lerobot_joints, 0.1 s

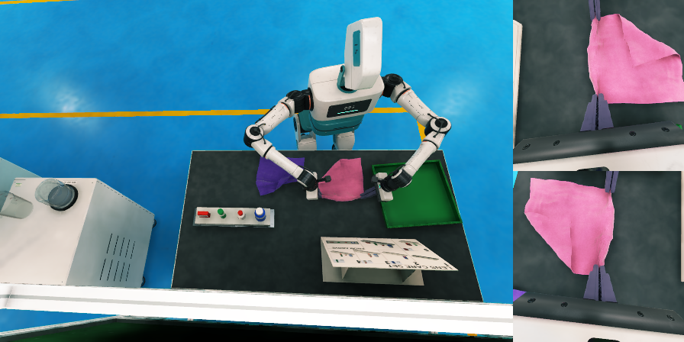R joints 109 53 -114 101 -66 65 -38, 476 -195 26, 3 34 -94, 98 -20 -4, 2. L joints 95 22 -97 75 -68 74 -45, 521 23 26, -8 -34 -94, -99 10 4, 2. Torso joints 236. Base. Camera 898 -476 1375, -41 -1 -91, 15 99 -8
{"right_j1.pos": 109.1, "right_j2.pos": 52.7, "right_j3.pos": -113.7, "right_j4.pos": 100.6, "right_j5.pos": -65.9, "right_j6.pos": 65.0, "right_j7.pos": -37.8, "right_grip.pos": 2, "left_j1.pos": 95.4, "left_j2.pos": 21.6, "left_j3.pos": -97.0, "left_j4.pos": 75.1, "left_j5.pos": -67.9, "left_j6.pos": 73.7, "left_j7.pos": -45.2, "left_grip.pos": 2, "t1.pos": 235.6, "forward.pos": 0.0, "left.pos": 0.0, "turn_left.pos": 0.0}

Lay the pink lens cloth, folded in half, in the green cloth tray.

{"right_j1.pos": 110.0, "right_j2.pos": 53.1, "right_j3.pos": -113.7, "right_j4.pos": 101.8, "right_j5.pos": -66.5, "right_j6.pos": 65.1, "right_j7.pos": -36.8, "right_grip.pos": 2, "left_j1.pos": 96.0, "left_j2.pos": 22.5, "left_j3.pos": -96.8, "left_j4.pos": 76.7, "left_j5.pos": -68.2, "left_j6.pos": 73.3, "left_j7.pos": -44.5, "left_grip.pos": 1, "t1.pos": 235.8, "forward.pos": 0.0, "left.pos": 0.0, "turn_left.pos": 0.0}
